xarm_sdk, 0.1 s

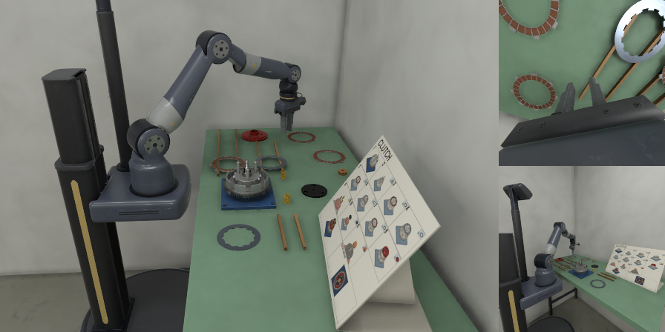R 550 275 92, -1 -2 -100, -70 -72 2, 29. Base. Camera 323 -1191 653, 5 90 -44, 100 -5 0
arm.set_servo_cartesian([550.5, 274.9, 92.5, 178.7, -0.1, -44.2])
arm.set_gripper_position(226)
base.move(0.0, 0.0, 0.0)

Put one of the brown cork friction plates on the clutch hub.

arm.set_servo_cartesian([574.0, 321.7, 80.5, 179.2, -0.1, -46.2])
base.move(0.0, -0.1, 0.0)
